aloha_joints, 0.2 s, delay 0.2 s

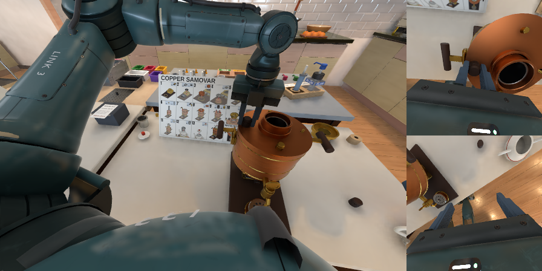R joints 116 76 -90 123 -70 108 57, 330 -320 282, 0 1 -100, -13 -99 -1, 98. L joints 116 17 -102 91 114 -86 74, 444 27 256, 0 1 -100, 7 -100 -1, 25. Torso joints 315. Base. Head 22 45. Camera 105 30 506, 66 26 -70, 37 -93 0
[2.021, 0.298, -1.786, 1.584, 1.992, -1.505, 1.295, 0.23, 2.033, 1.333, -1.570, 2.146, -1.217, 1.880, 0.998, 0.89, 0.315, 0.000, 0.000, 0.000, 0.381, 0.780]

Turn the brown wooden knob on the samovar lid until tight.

[1.947, 0.312, -1.692, 1.591, 1.917, -1.573, 0.414, 0.18, 2.032, 1.333, -1.570, 2.149, -1.218, 1.878, 0.999, 0.89, 0.316, 0.000, 0.000, 0.000, 0.381, 0.780]
